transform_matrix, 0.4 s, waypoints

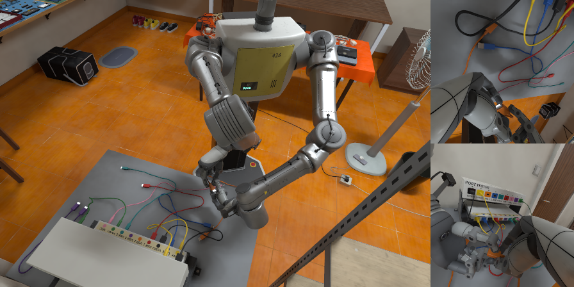R 404 -253 115, 39 -12 -91, 26 -94 23, 3, tips 16 37 134, 17 63 135, 7 49 68, -11 47 60. L 414 -246 109, -95 -32 0, -5 13 99, 16, tips 16 -28 122, 17 -73 123, 7 -47 80, -11 -43 71. Base. Camera 879 -369 923, -63 17 -76, 21 98 4
right matrix: 0.881 0.264 0.392 0.404 0.332 -0.936 -0.116 -0.253 0.336 0.232 -0.913 0.115; gripper: 0.003; thumb: 0.016 0.037 0.134; index: 0.017 0.063 0.135; middle: 0.007 0.049 0.068; ring: -0.011 0.047 0.060
left matrix: 0.319 -0.049 -0.946 0.414 -0.938 0.129 -0.323 -0.246 0.138 0.990 -0.005 0.109; gripper: 0.016; thumb: 0.016 -0.028 0.122; index: 0.017 -0.073 0.123; middle: 0.007 -0.047 0.080; ring: -0.011 -0.043 0.071
base: 0.000 0.000 0.000

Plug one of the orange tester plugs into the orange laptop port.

right matrix: 0.881 0.264 0.392 0.405 0.332 -0.936 -0.116 -0.253 0.336 0.232 -0.913 0.116; gripper: 0.000; thumb: 0.018 0.060 0.124; index: 0.022 0.039 0.125; ring: -0.011 0.046 0.061
left matrix: 0.319 -0.049 -0.946 0.438 -0.938 0.129 -0.323 -0.238 0.138 0.990 -0.005 0.109; gripper: 0.017
